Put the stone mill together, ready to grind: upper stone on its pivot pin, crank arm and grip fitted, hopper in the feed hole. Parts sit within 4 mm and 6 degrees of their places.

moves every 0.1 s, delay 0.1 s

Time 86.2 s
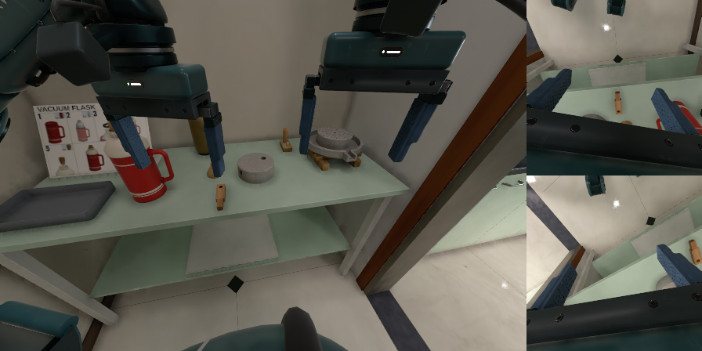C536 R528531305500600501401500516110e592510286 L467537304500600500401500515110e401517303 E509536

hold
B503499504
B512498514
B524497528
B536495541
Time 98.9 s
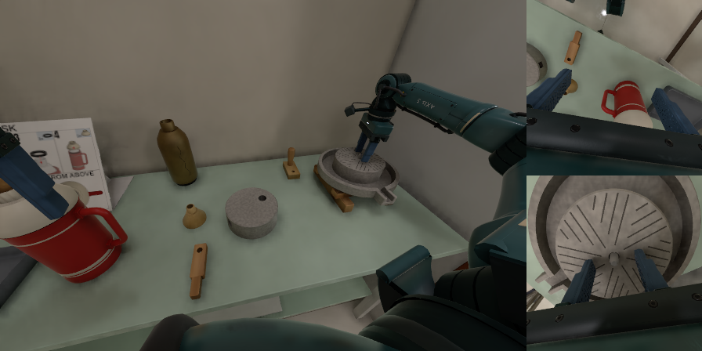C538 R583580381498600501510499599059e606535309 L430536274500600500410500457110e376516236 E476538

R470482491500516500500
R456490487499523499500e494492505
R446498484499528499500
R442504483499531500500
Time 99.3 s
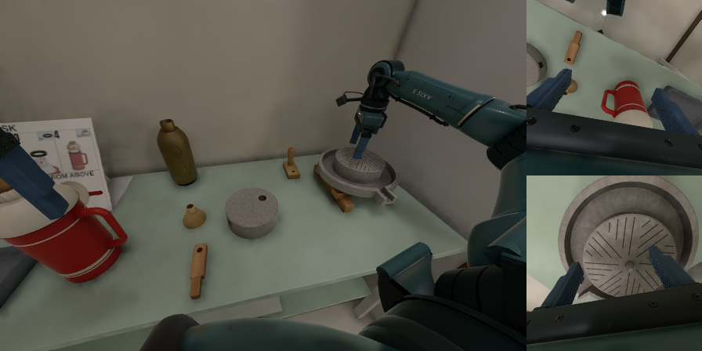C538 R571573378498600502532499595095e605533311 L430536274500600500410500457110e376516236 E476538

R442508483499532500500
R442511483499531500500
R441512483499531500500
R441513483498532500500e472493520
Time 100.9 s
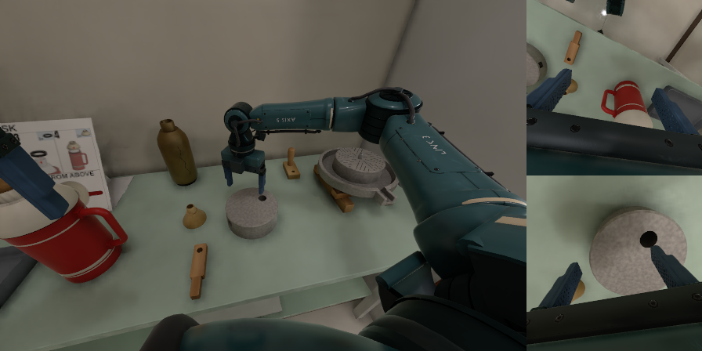C538 R485592353501600500594500466095e557530334 L430537274500600500410500457110e376516236 E476538

R500500501
hold
R500501500e499498500
R502508502499501500500
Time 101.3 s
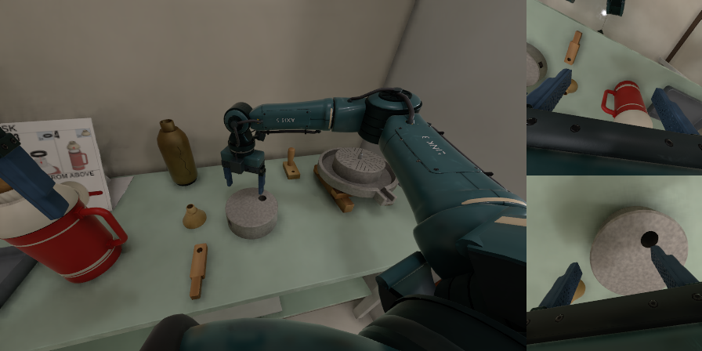C538 R484592353500600500594500466095e557530334 L430536274500600500410500457110e376516236 E476538

R503514505
R503517505
R501515504
R500515501
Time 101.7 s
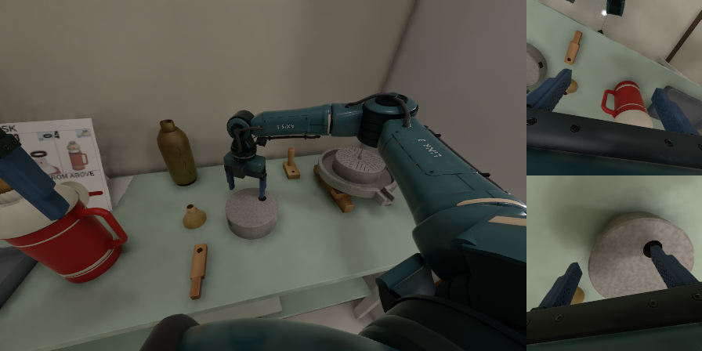C538 R485598355500600499594499465095e557532334 L430537274500600500410500457110e376516236 E476538

R500514500
R500513500
R500511500500501501500
R500507500
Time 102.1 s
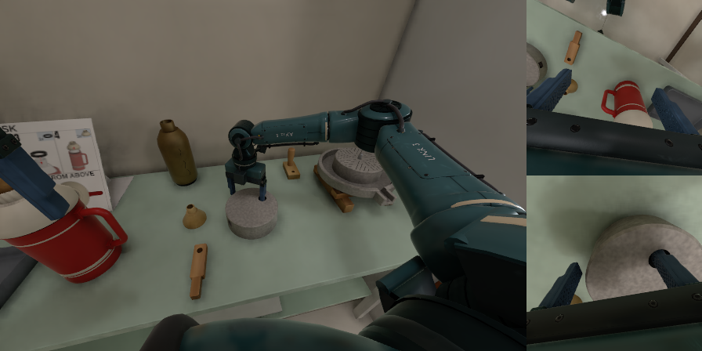C538 R485604355500600500594500465095e556535334 L430537274500600500410500457110e376516236 E476538

R501502500500500500500
R500500500
hold
R500500500500500500460
R500500500500500500460
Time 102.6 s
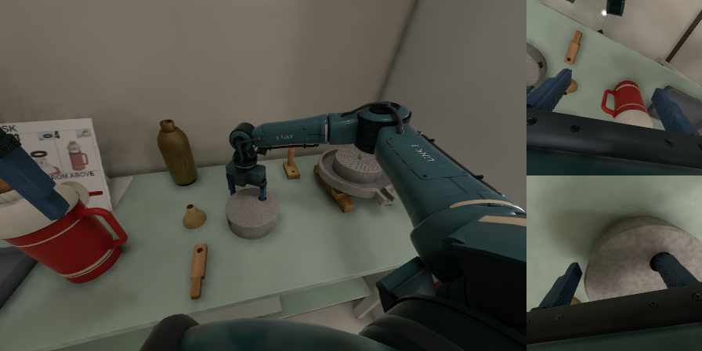C538 R486605355500600499594500465095e557536335 L430537274500600500410500457110e376516236 E476538

R500500500500500500460
R499500501500500500490
R499499501500499500490
R499496501498499501490
R499492500495499502500
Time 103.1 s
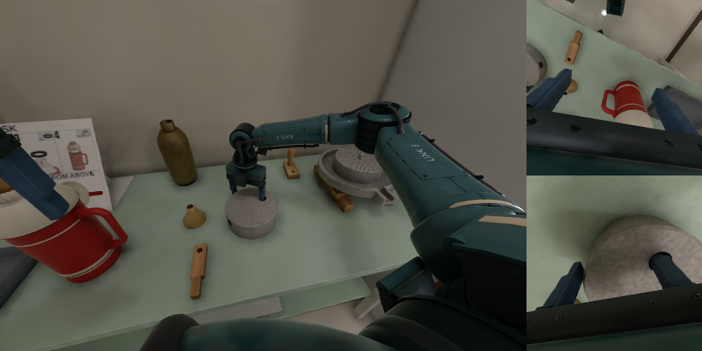C538 R486605355500600499593500465086e557536335 L430537274500600500410500457110e376516236 E476538

R499488500493499503500
R498483500492499504500
R499477500492499504500
R500469499493498502500
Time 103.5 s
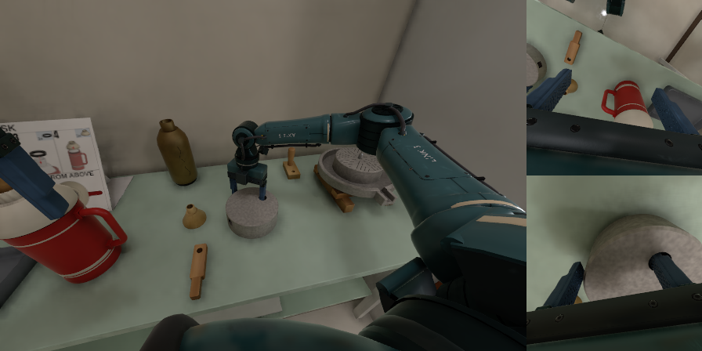C538 R486605355496600494594501465086e558536334 L430537274500600500410500457110e376516236 E476538

R508459500494493500500
R517444501494487499500
R526445503495482498500e512480495
R529454502496478498500e515484494
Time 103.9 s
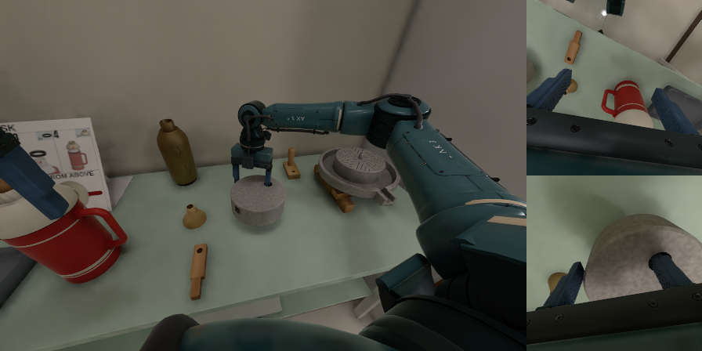C538 R491590356496599490598502480086e562532333 L430537274500600500410500457110e376516236 E476538

R530465502497477498500e516489494
R530467503498478499500e516491494
R530468503498478498500e516491493
R530470502497478497500e512491494
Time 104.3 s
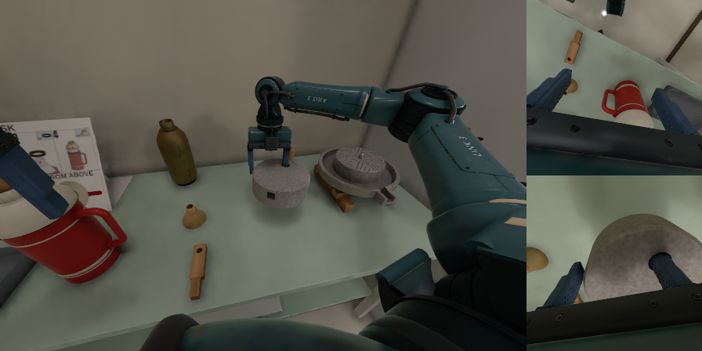C538 R504579357499600490599503516086e571528330 L430536274500600500410500457110e376516236 E476538

R530472503497478497500e511492494
R530473503498478497500e512492493
R530474503499478496500e513493492
R529475503499478496500e511494493
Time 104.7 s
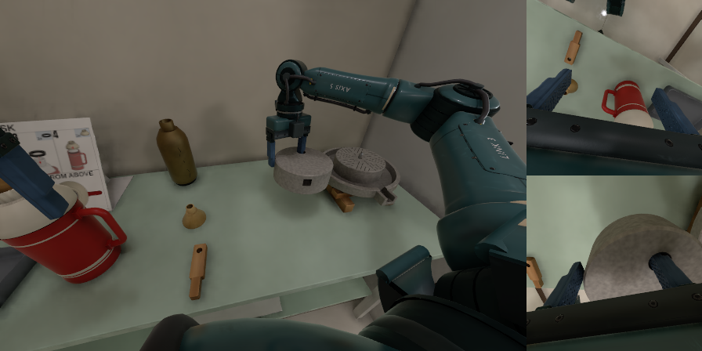C538 R517571359502600490587503549086e579527327 L430536274500600500410500457110e376516236 E476538

R529476503500478496500e511495493
R530476504500478496500e512495492
R530477504500478495500e511495492
R529477504501478495500e510495492
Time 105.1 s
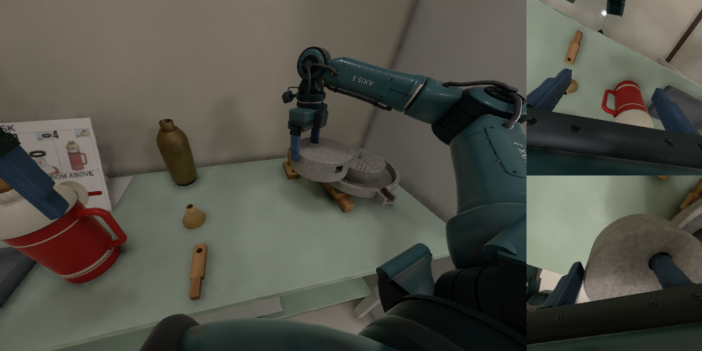C538 R530566361504600492564504576086e587527323 L430537274500600500410500457110e376516236 E476538

R529478503501478496500e511495491
R529478503502478496500e511496491
R529479504502478495500e511499491
R528479504502478495500e510498491
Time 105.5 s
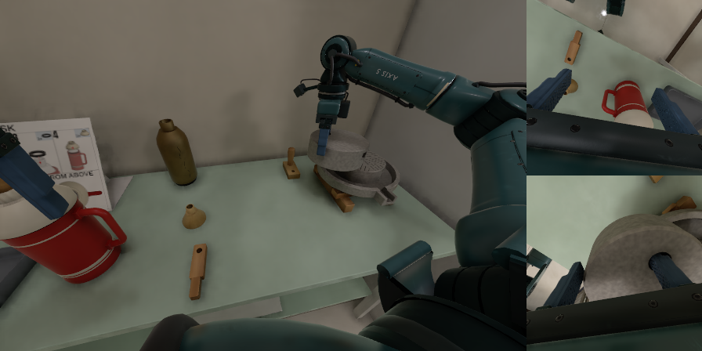C538 R543561363505600494534504594086e594527318 L430536274500600500410500457110e376516236 E476538

R528481504503478496500e512498489
R528481504504478496500e512500489
R528481505504478496500e511500489
R527481505504477497500e511501489
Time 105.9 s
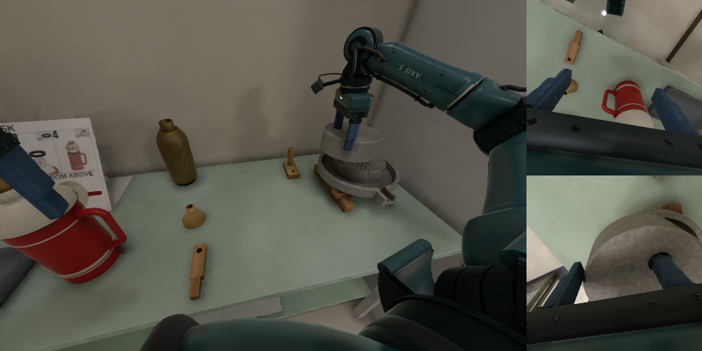C538 R556558365506600496499504600086e599528314 L430536274500600500410500457110e376516236 E476538

R527483505504477497500e511503489
R527484505504478497500e511503488
R527485505505478497500e512503486
R526487504505478498500e510500488
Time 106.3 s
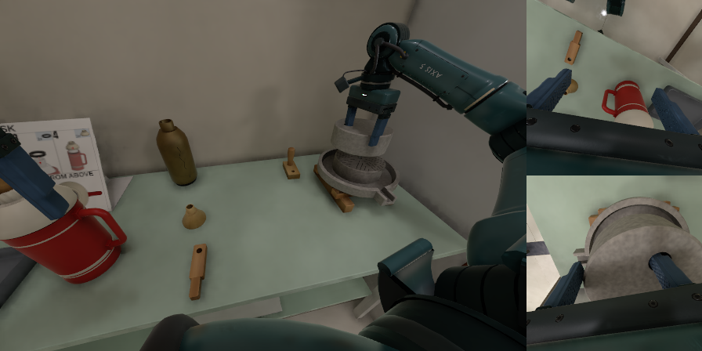C538 R569557367505600497464505593086e604530310 L430537274500600500410500457110e376516236 E476538

R525490504505479498500
R522494504505481498500
R516498503506486499500
R508500502506492499500
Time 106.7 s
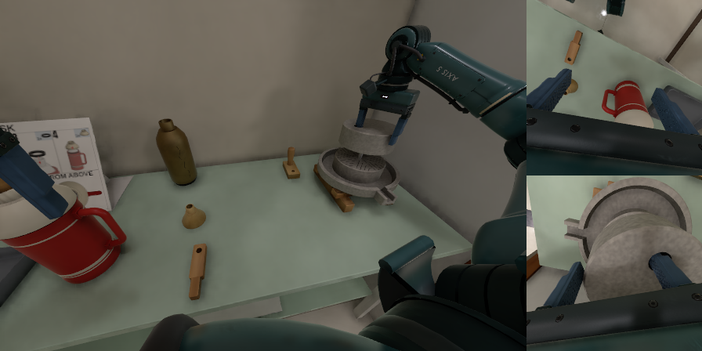C538 R580559369506600498437505578086e607531306 L430536274500600500410500457110e376516236 E476538

R502496501506496499500
hold
hold
R498486500508500499500
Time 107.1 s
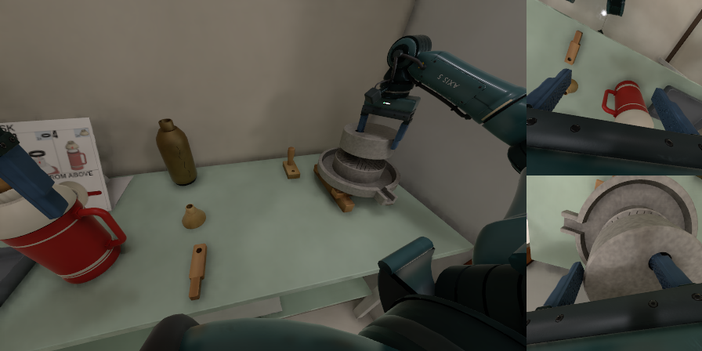C538 R582562369506600498433505574086e609533305 L430536274500600500410500457110e376516236 E476538

R498487500510500499500
hold
R498486499508500500500
hold
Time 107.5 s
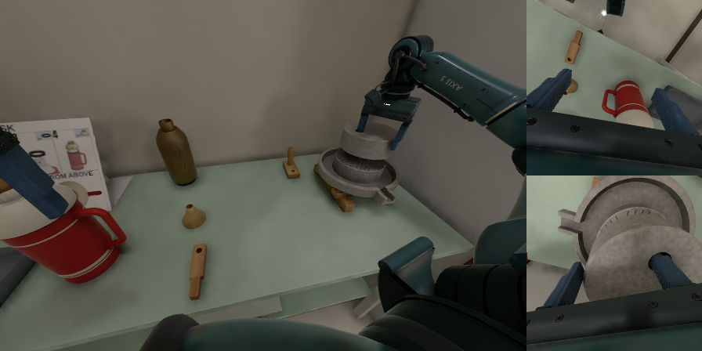C538 R582562369506600502433502574086e610533304 L430536274500600500410500457110e376516236 E476538

R498486500507500499500
hold
R498487500507500499500
R497492500507502500500
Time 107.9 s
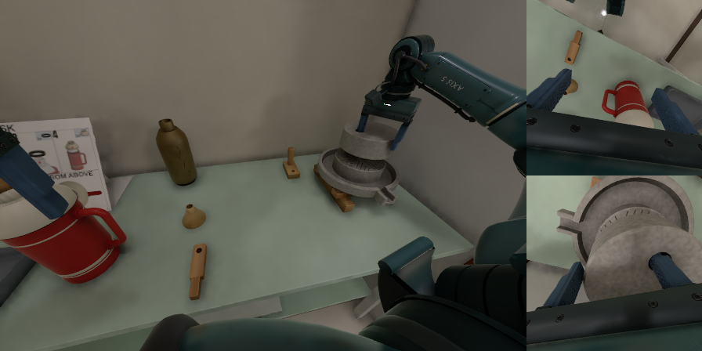C538 R581562369506600503433502575086e610534303 L430536274500600500410500457110e376516236 E476538

R497498501507503500500
R497500501
R498499500
R498497499
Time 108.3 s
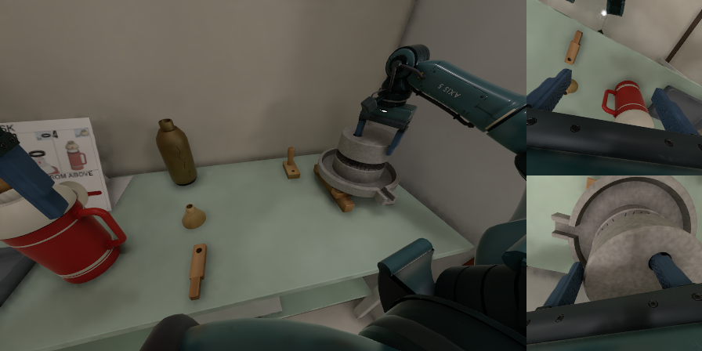C538 R581567369505600504435500576086e611535303 L430536274500600500410500457110e376516236 E476538

R499497499
R499497500
R499497500
R498496500506501501500
